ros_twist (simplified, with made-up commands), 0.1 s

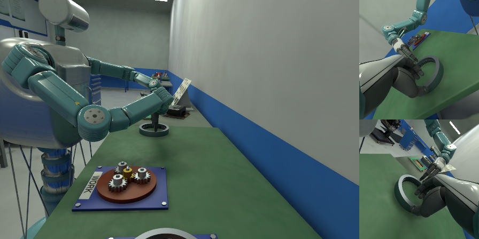R 492 -31 934, -1 21 -98, -6 98 21, 31, tips 15 24 124, 24 70 125, 6 70 125. L 480 115 934, 2 -21 -98, -7 97 -21, 31, tips 15 -23 124, 24 -70 126, 6 -70 125. Base. Camera 493 -936 1231, 12 96 -27, 99 -11 7

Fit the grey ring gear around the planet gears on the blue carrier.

right_twist: {linear: {x: -0.004, y: 0.002, z: -0.031}, angular: {x: 0.00, y: 0.00, z: 0.00}}
right_gripper: {position: 0.031}
right_thumb: {thumb_x: 0.000, thumb_y: 0.000, thumb_z: 0.000}
right_index: {index_x: 0.000, index_y: 0.000, index_z: 0.000}
right_middle: {middle_x: 0.000, middle_y: 0.000, middle_z: 0.000}
left_twist: {linear: {x: 0.000, y: 0.000, z: -0.030}, angular: {x: 0.00, y: 0.00, z: 0.00}}
left_gripper: {position: 0.031}
left_thumb: {thumb_x: 0.000, thumb_y: 0.000, thumb_z: 0.000}
left_index: {index_x: 0.000, index_y: 0.000, index_z: 0.000}
left_middle: {middle_x: 0.000, middle_y: 0.000, middle_z: 0.000}
cmd_vel: {linear: {x: 0.000, y: 0.000}, angular: {z: 0.00}}
